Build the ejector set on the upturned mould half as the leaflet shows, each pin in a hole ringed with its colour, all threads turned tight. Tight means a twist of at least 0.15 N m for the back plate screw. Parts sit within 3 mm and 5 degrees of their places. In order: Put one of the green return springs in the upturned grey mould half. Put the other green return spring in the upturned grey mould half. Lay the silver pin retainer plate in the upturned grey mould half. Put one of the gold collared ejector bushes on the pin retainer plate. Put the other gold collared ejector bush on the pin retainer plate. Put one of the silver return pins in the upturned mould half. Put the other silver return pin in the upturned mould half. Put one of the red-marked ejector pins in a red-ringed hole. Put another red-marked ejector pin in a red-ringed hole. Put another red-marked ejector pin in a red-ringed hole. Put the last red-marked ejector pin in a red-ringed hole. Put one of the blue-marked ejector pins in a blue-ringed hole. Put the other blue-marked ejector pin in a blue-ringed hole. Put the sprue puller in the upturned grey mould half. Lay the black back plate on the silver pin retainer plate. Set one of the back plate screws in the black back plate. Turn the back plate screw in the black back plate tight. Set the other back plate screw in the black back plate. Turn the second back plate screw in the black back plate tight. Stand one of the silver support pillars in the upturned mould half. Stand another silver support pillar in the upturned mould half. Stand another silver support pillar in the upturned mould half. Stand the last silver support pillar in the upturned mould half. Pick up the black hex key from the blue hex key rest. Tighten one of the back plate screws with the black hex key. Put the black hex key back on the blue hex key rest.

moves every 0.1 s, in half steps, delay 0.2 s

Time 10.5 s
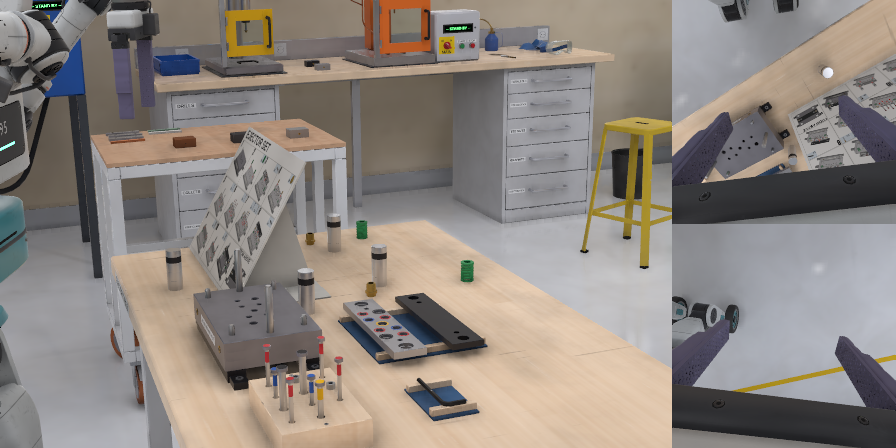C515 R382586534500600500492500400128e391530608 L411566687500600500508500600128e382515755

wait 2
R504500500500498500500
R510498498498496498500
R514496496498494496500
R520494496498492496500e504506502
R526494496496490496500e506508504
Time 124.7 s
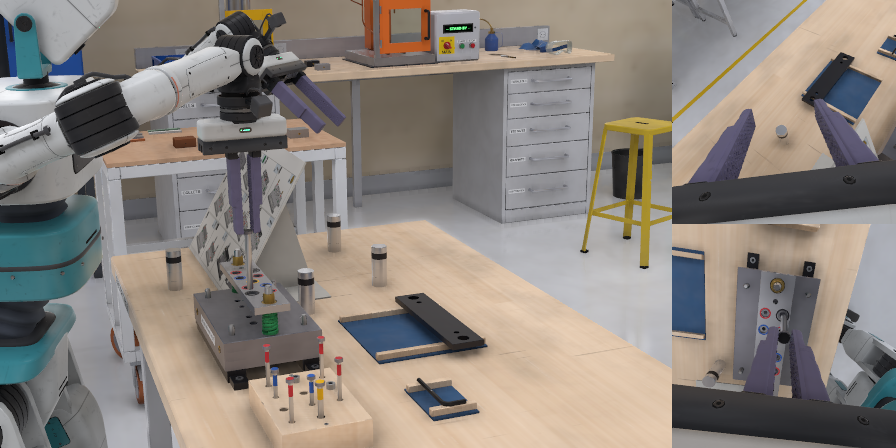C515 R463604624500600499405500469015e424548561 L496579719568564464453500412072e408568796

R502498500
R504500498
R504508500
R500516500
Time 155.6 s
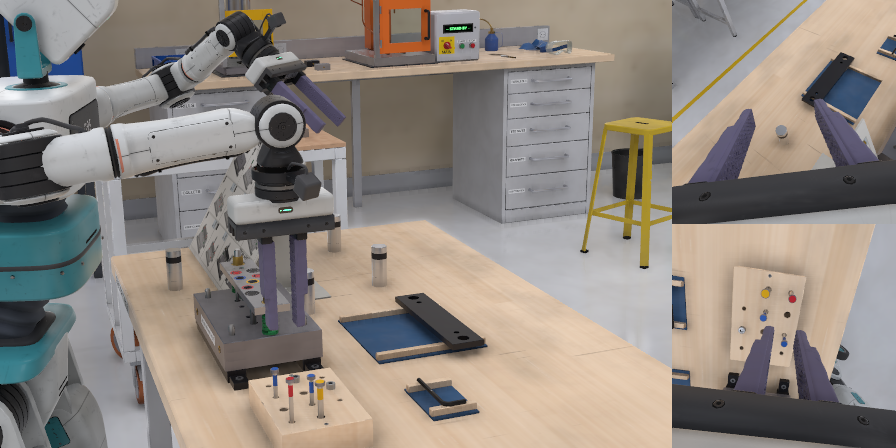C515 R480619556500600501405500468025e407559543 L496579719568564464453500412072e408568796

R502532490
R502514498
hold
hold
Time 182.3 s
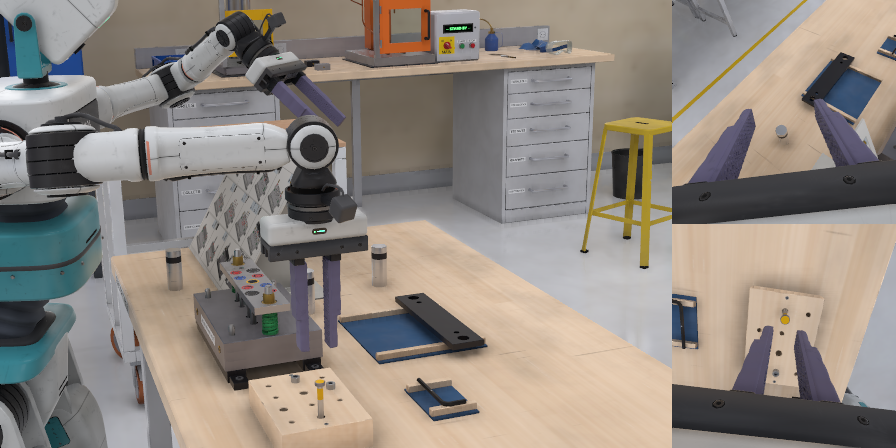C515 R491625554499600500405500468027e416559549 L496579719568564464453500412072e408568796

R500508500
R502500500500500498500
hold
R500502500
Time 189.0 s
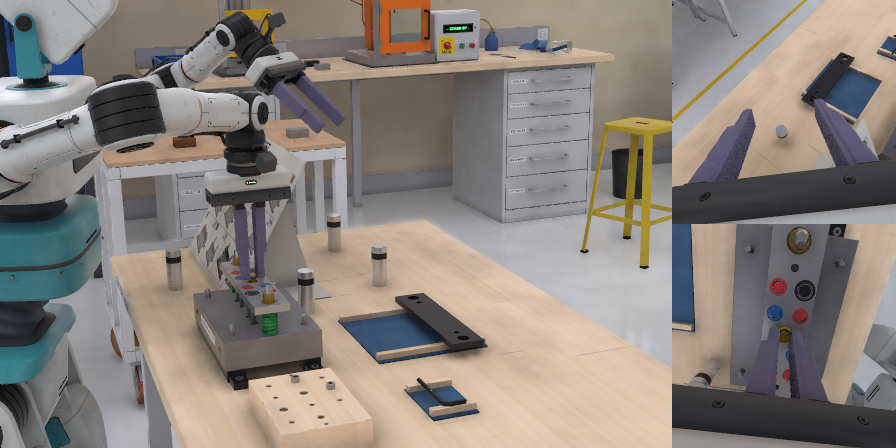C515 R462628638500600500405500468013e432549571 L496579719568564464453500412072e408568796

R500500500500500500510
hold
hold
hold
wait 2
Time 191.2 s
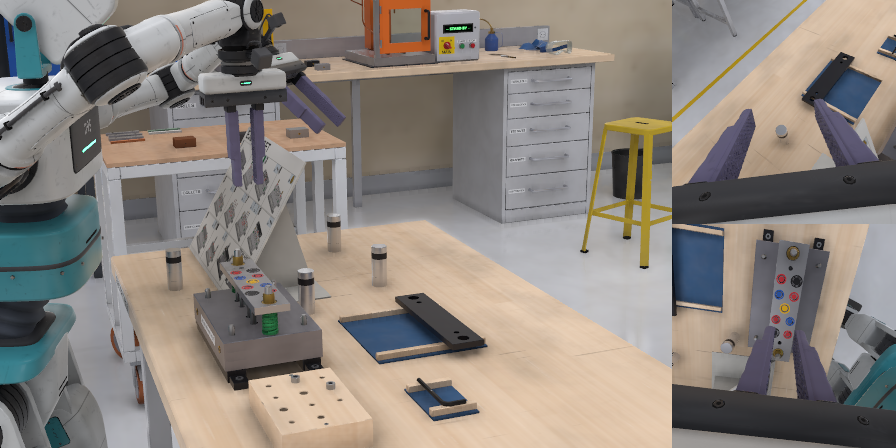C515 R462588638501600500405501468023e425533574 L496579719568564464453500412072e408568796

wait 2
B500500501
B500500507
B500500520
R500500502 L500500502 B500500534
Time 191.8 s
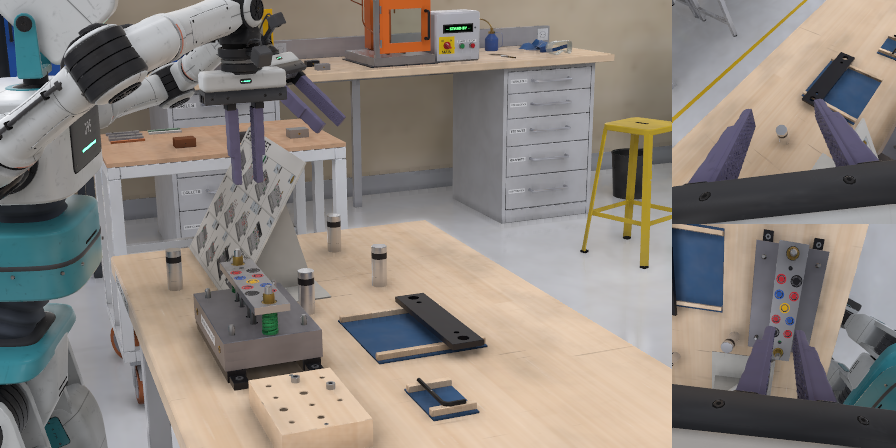C515 R463588639501600500405501468023e425533574 L495579719568564464454500411072e408568796

L500500504 B500500546
L498500504 B500500556
R500500502 B500500564
R500500502500498500500 B500500570
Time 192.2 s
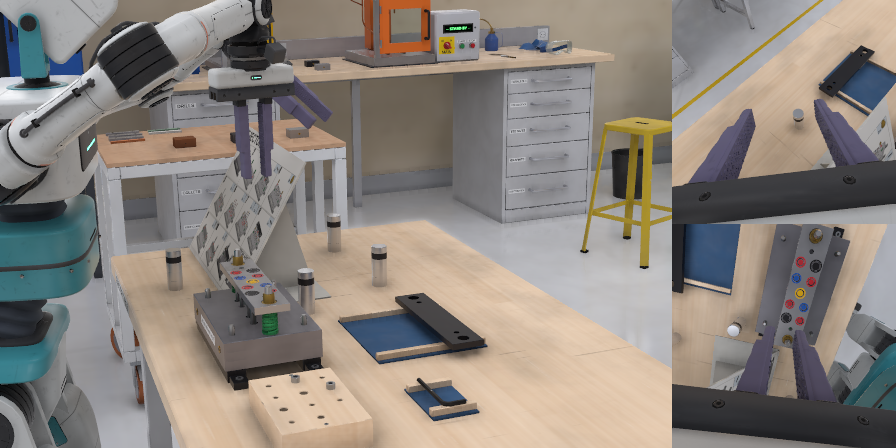C515 R466588654500600500411500455023e438533585 L487579738572564474467500406072e389568802

R500500502 L500500502 B500500572
B500500571
B500500568
B500500562
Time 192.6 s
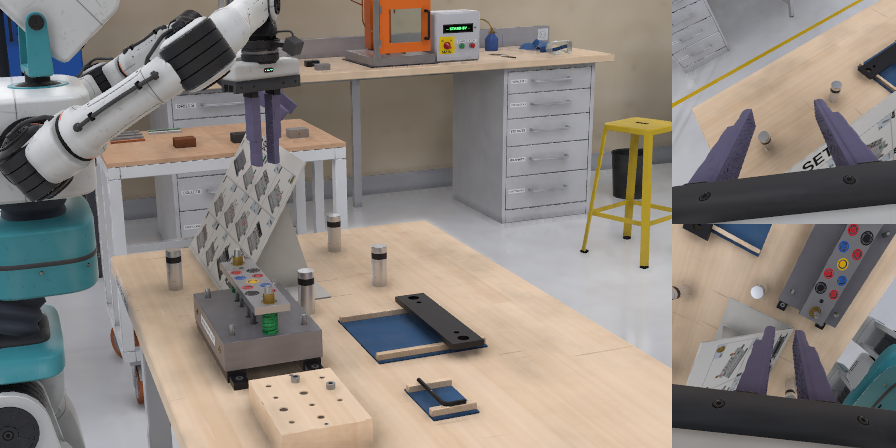C515 R467588676500600500422500438023e451533600 L471579763576564489485500401072e366569806

L500500498 B500500553
B500500543
R502500498 L502500498 B500500531
B500500517
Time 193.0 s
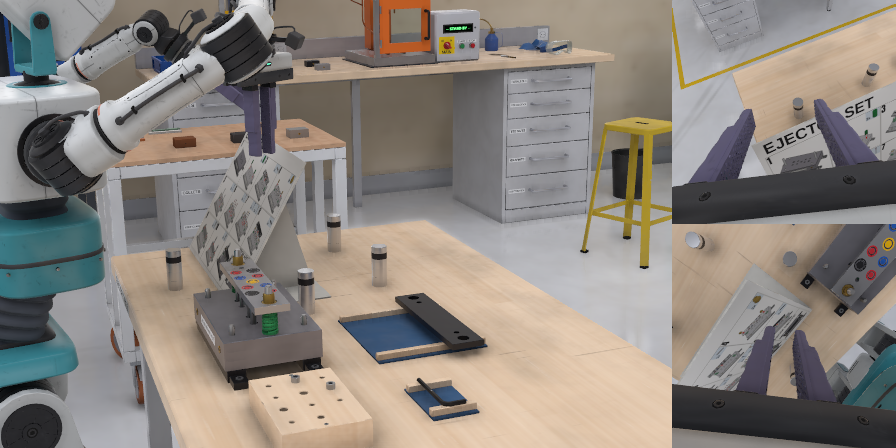C515 R464588696500600500434500425023e463533620 L452579782577564503503500400072e340569806

R502500496500502500500 L504500498
hold
hold
hold
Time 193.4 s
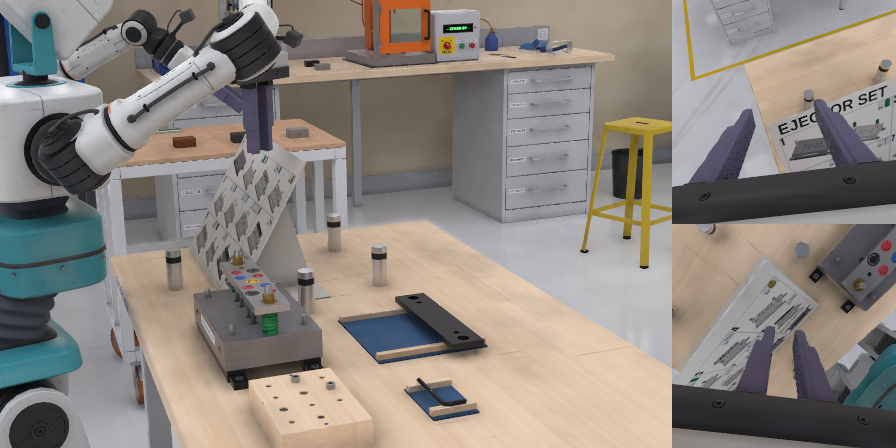C515 R463588701500600500437500422023e465533627 L448579786577564506508500400072e332569804

hold
R508500476500504500511
R517502450500508500529
R529506425500512500500
R538510413500514500540
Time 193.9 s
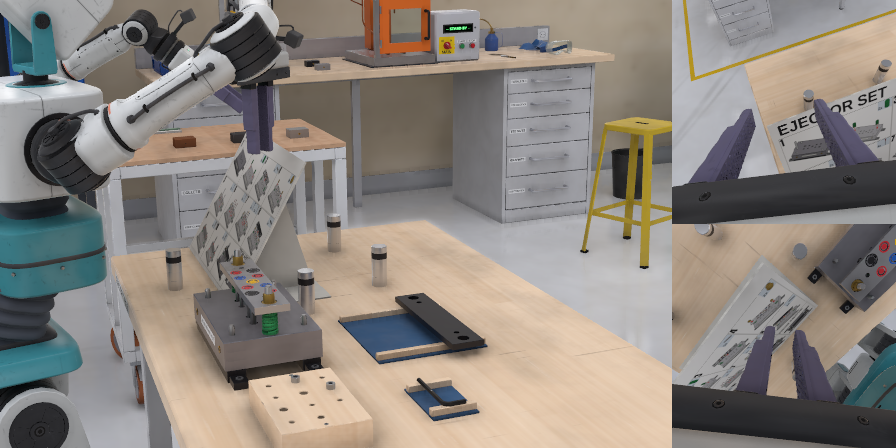C515 R464588697500600500435500424023e466534621 L448579786577564506508500400072e332568805

R550520413500516500540e497528420
R561530419498518500530e495530430
R569538431498518500500e499536444
R575546445498516500500e501536460
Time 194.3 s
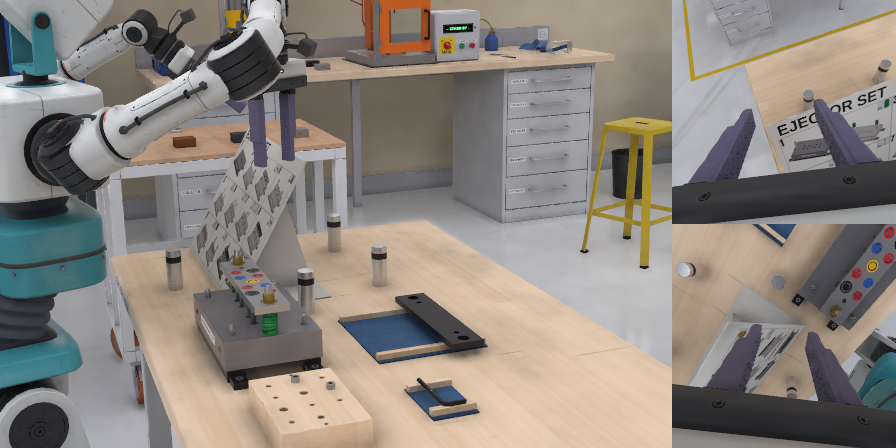C515 R474591679500600501427501432072e466541603 L448579786577564506508500400072e332569804

R579554457500516500500e501532472
R581560467500516500500
R584560474500514500500
R584560478500514498500
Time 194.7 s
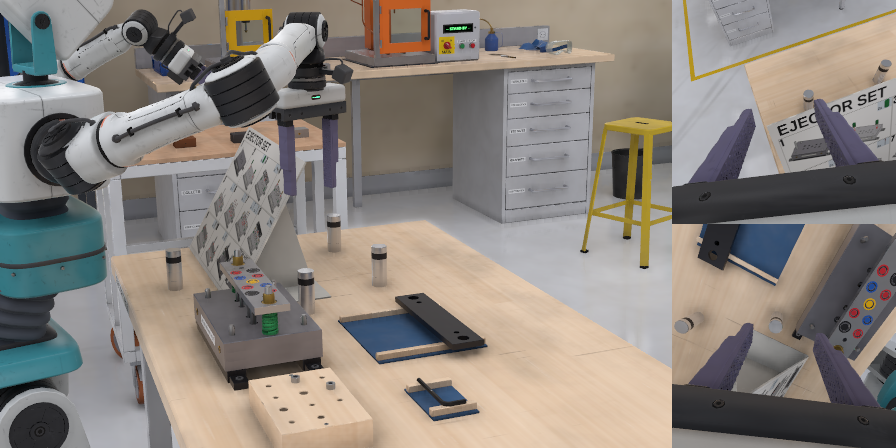C515 R491602667500600501419500442073e466548597 L448579786577564506508500400072e332569805

R584562478498516498500
R584562478500516498500
R584562480500514498500
R584562480500514498500
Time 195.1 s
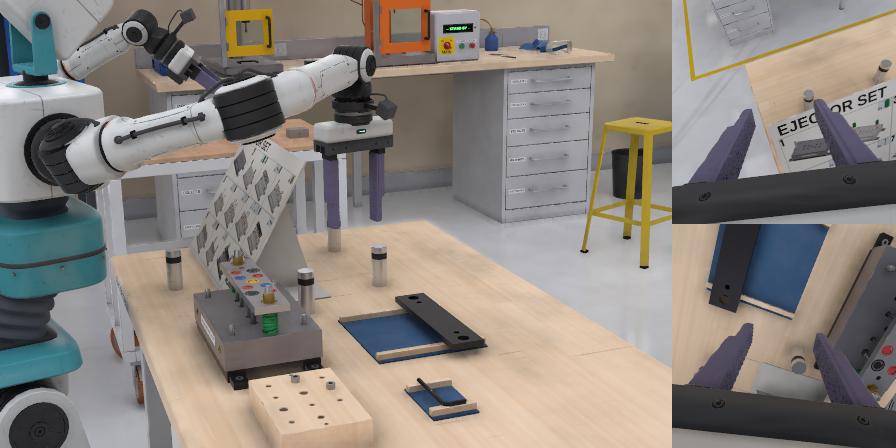C515 R507614662499600500413499450073e469553599 L448579786577564506508500400072e332568804

R584560480500514498500
R582562481500514498500
R574568485502512498500
R560570489502510498500
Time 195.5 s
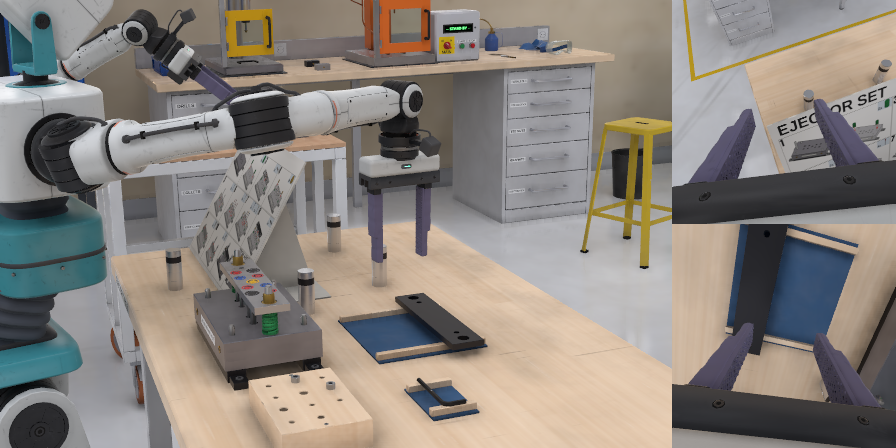C515 R528630657499600500408499462073e473561608 L448579786577564506508500400072e332568804

R536560495500506498500
R514544502
R504524504
hold
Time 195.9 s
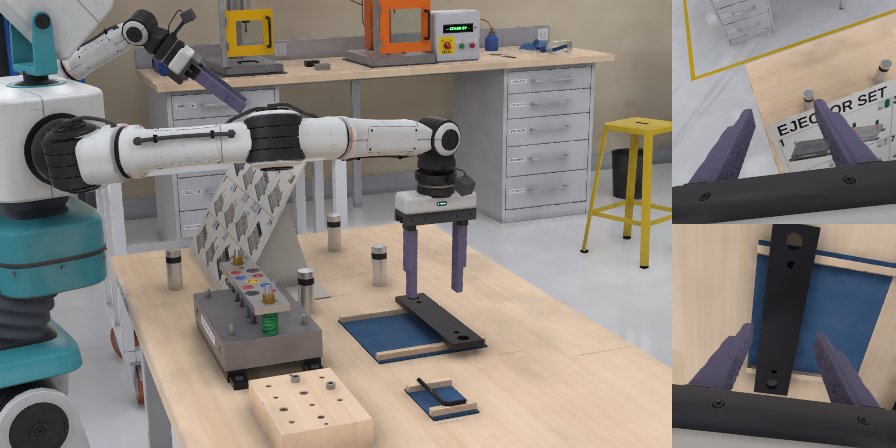C515 R538643654499600500405499468073e475567615 L448579786577564506508500400072e332568804

hold
R500498502500502498500
hold
hold
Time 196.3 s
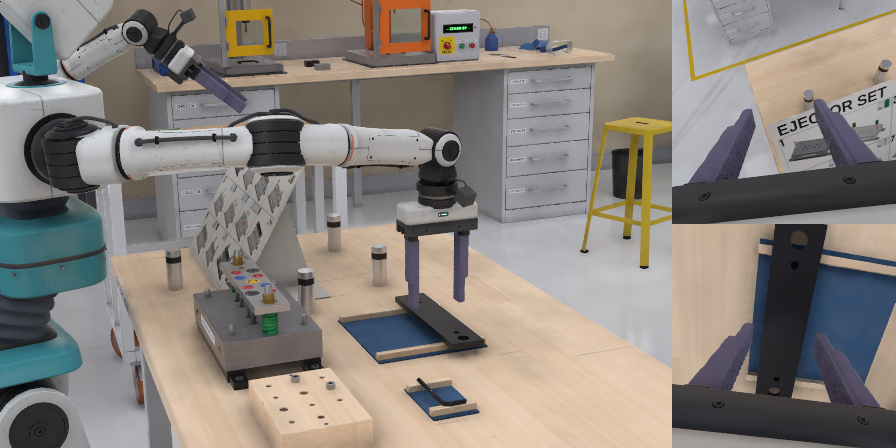C515 R539646654499600500405499468073e476568615 L448579786577564506508500400072e332568804

R500516498
R500532496
R500536496
R500530498
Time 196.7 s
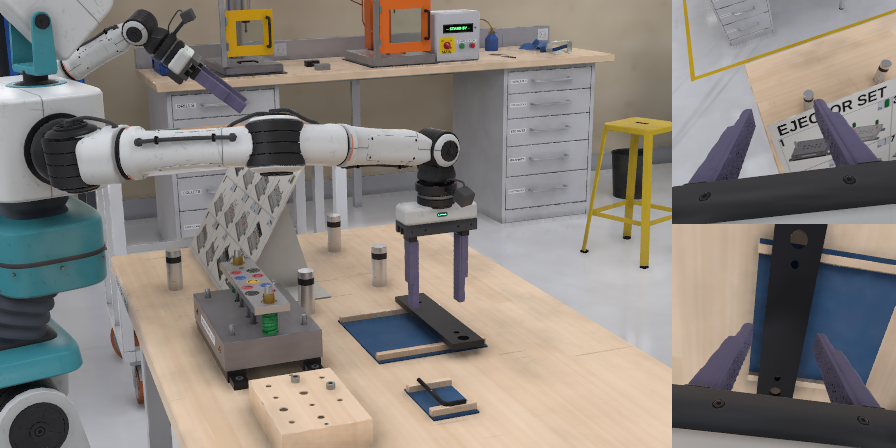C515 R539647654500600500405500468073e476569615 L448579786577564506508500400072e332568804

R500516500500498500500
R500506500
hold
R500500500500500500460
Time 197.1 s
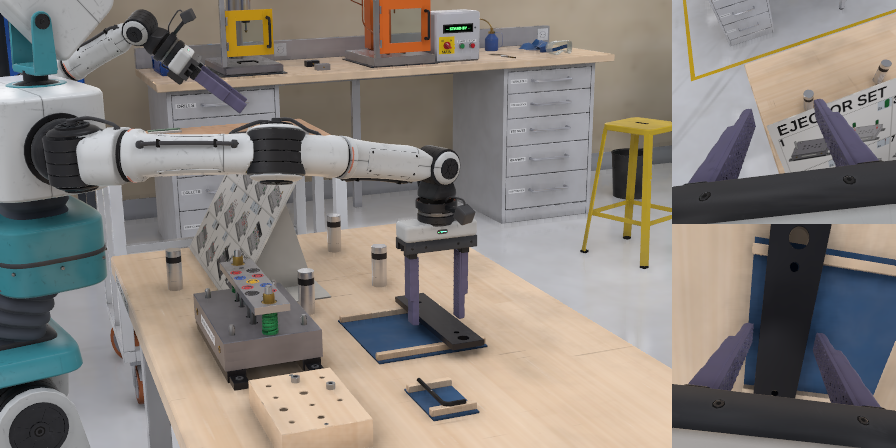C515 R539654654500600500405500468073e476572615 L448579786577564506508500400072e332568804

R500500500500500500460
R500500500500500500460
hold
R500498500500500500460
R500498500500500500490
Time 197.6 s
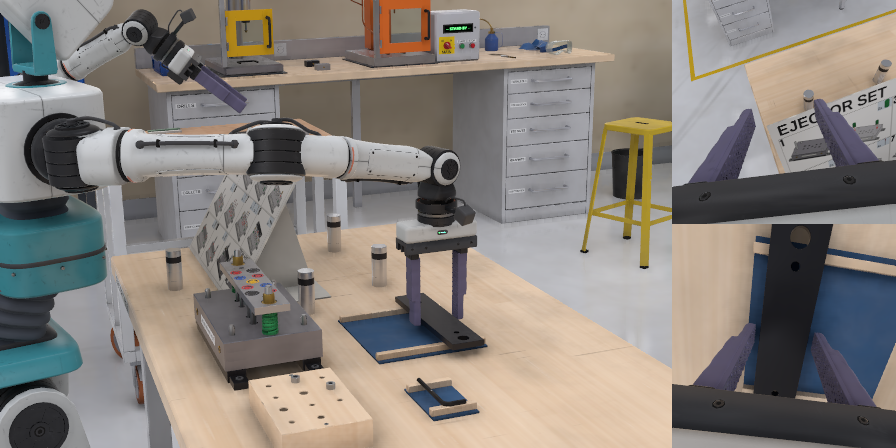C515 R539654654500600500405500468057e476572615 L448579786577564506508500400072e332568804

R500496500500500500490e498492500
R500478500500500500490e498484498
R500456500e500478498
R500434502502500500500
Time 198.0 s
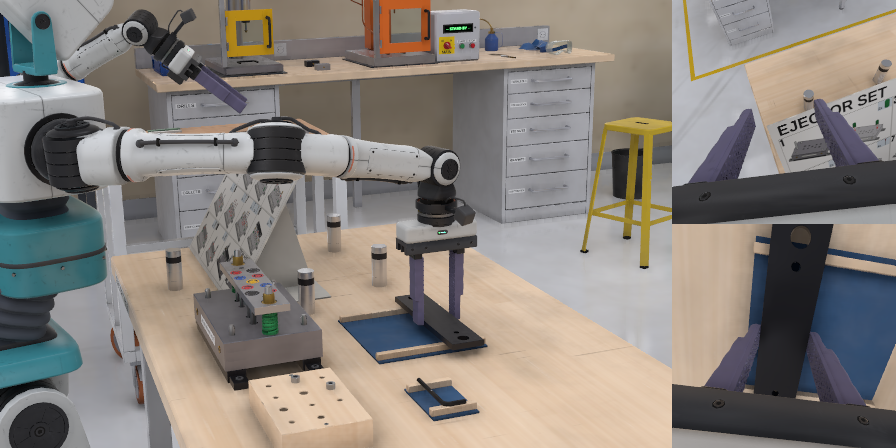C515 R539654654500600500405500468056e476571615 L448579786577564506508500400072e332569804

R498422502
R500434502
R500452502
R500474500
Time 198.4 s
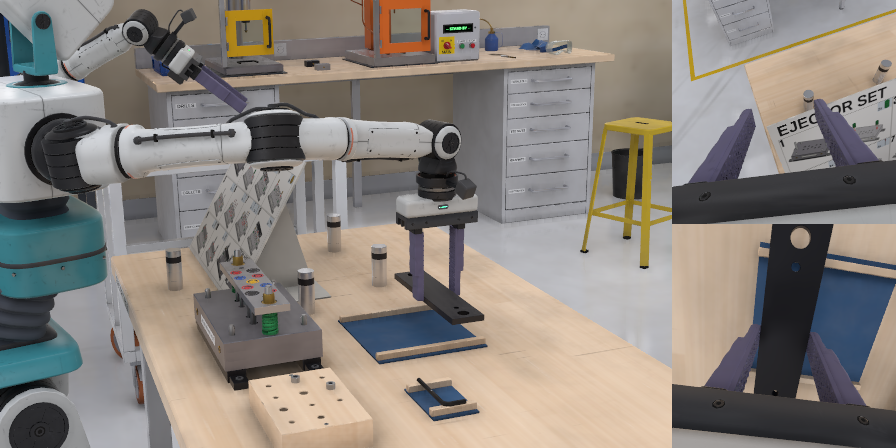C515 R539641654500600500405500468056e475566614 L448579786577564506508500400072e332568804

hold
hold
hold
hold
hold
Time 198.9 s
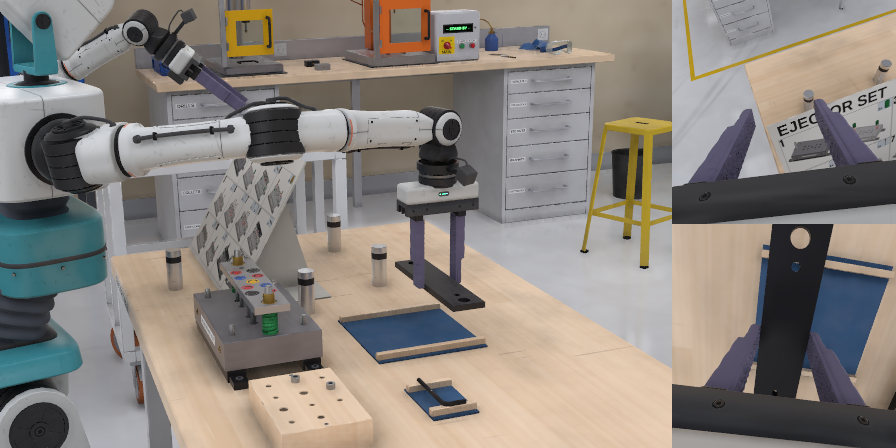C515 R539637654500600500405500468056e475564614 L448579786577564506508500400072e332568804

R498490500
R496490500
hold
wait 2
B500500496
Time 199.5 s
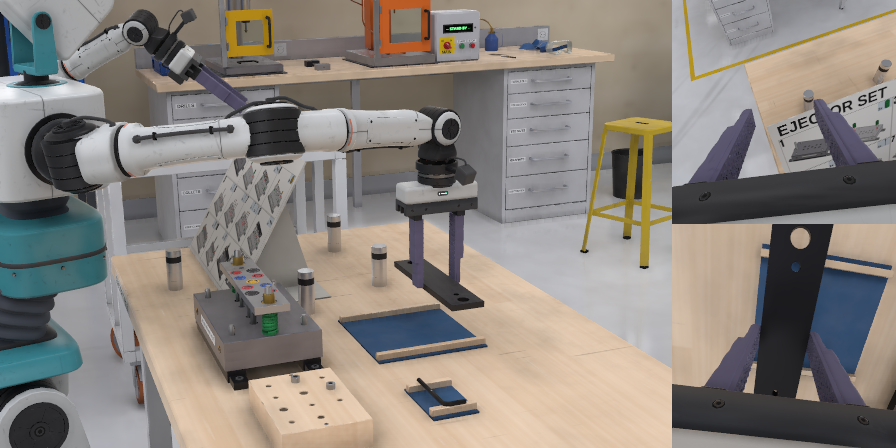C515 R539637654500600500405500468056e475564614 L448579786577564506508500400072e332568804

B500500485
B500500469
R500494496 L500500496 B500500454
R500494494 L502498496 B500500443
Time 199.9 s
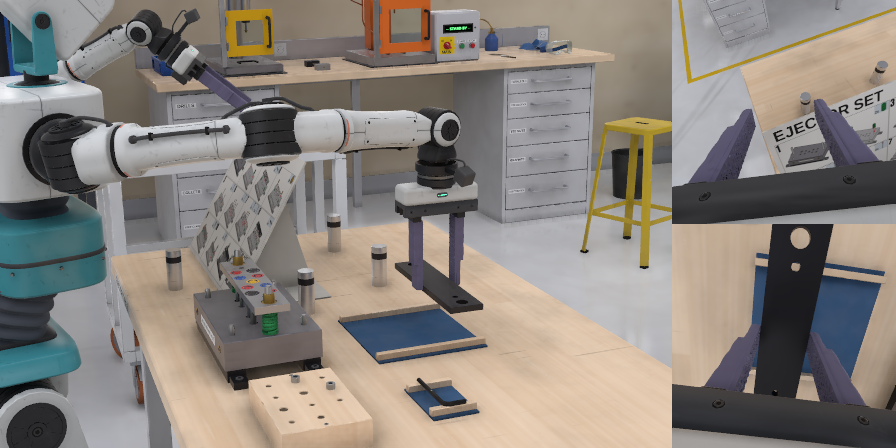C515 R538637648500600500404500471056e474564612 L452579783577564504505500400072e335568805

B500500436
B500500433
L498500500 B500500434
B500500439
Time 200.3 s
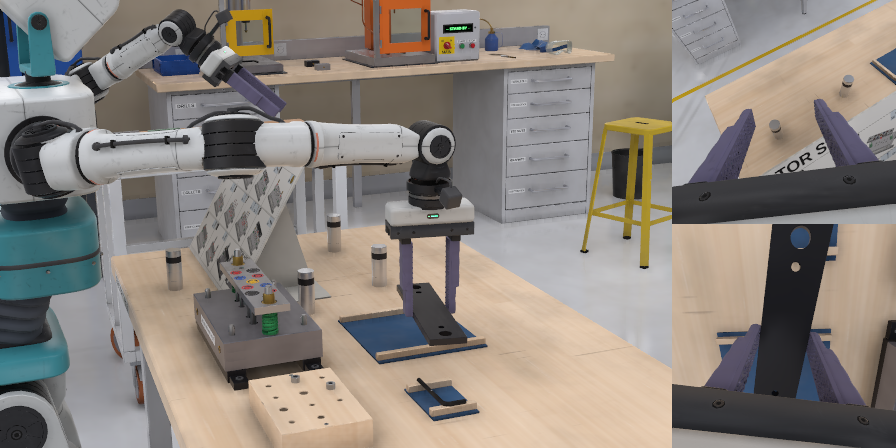C515 R531637614500600500401500489056e462564592 L471579763576564490487500401072e358568806

B500500448
B500500461
L496498504 B500500476
R500490506
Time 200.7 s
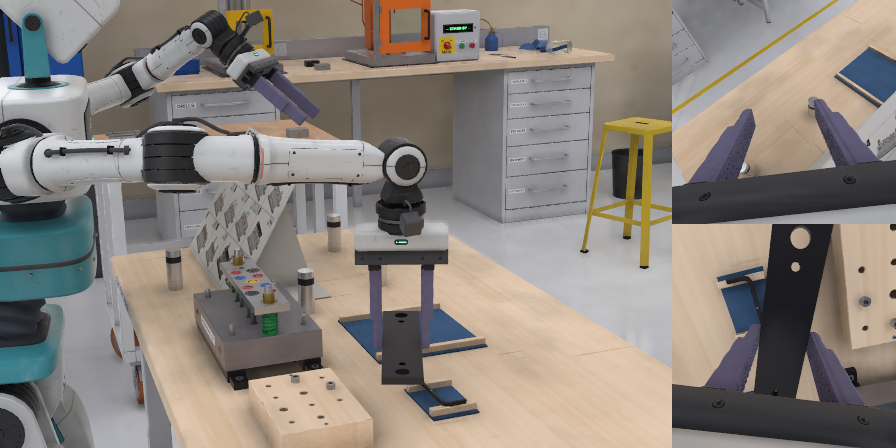C515 R519637584500600501400500506056e446564573 L486579741573564476469500405072e384568803

L496500506
hold
hold
hold
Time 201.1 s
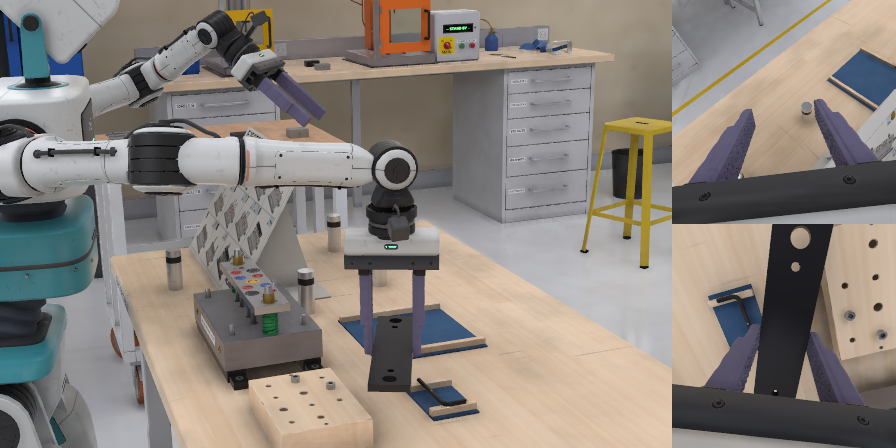C515 R516637581500600501400500509056e442564570 L487579739572564475467500406072e389568802

R486480514500498500500
R473464531500494500500
R461448543500490500500
R451440551500488500500
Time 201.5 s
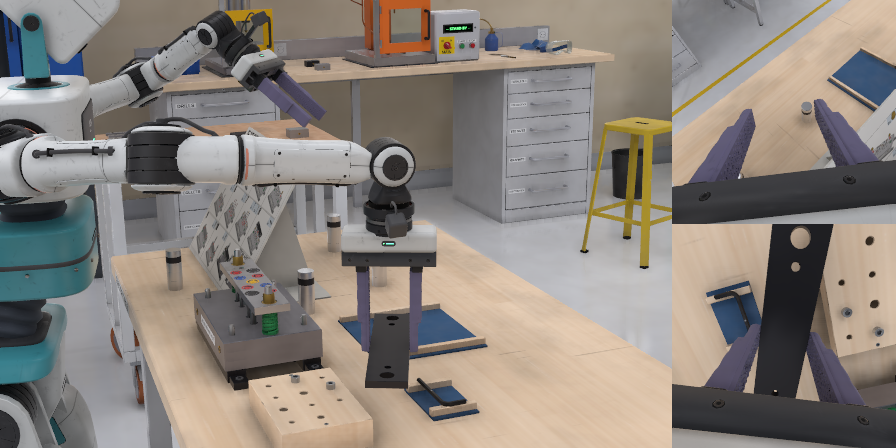C515 R515635583500600500400500508056e441563569 L488579738572564474467500406072e389569802

R447436557500488500500
R445434559502488500500
R445434561502486500500
R443438561500486500500
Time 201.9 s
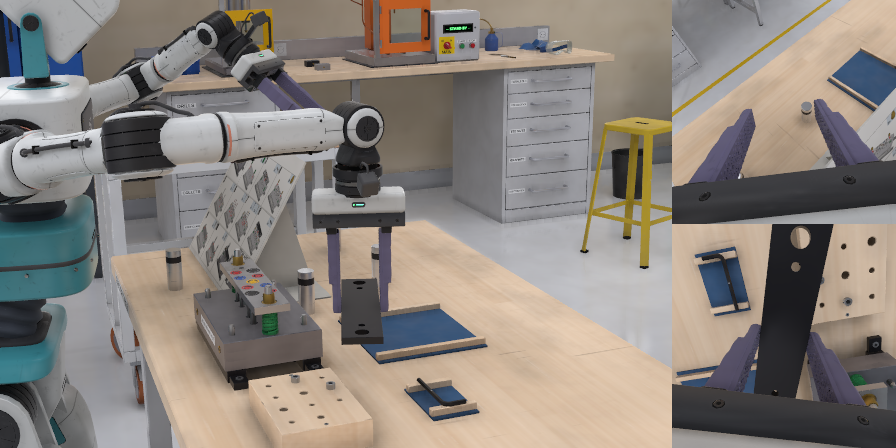C515 R504624594500600500400500499056e436557563 L487579738572564474467500406072e389569802

R441446563500486502500
R439452565500486502500e490476500
R435462569502486500500e492476502
R433470571502486500500e498482506
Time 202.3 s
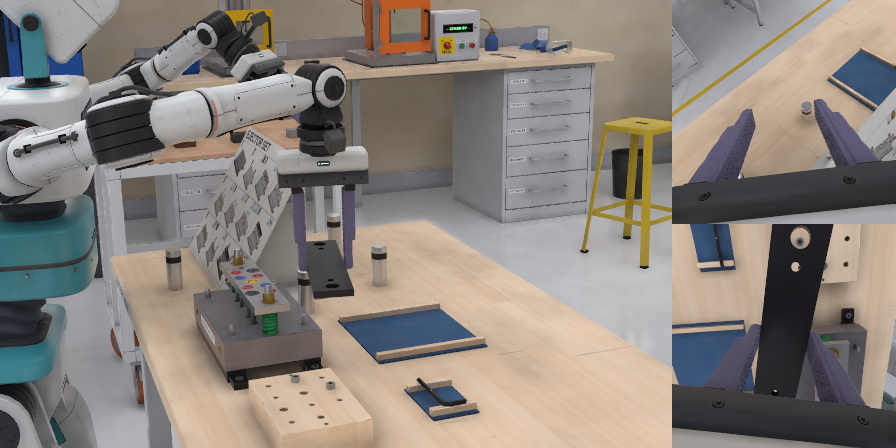C515 R491612607500600500401500488056e432552561 L487579738572564474467500406072e389569802

R433478573500486502500e502484510
R433486573500488502500e506482516
R433494573500488500500e508484518
R435502571502486500500e512486522
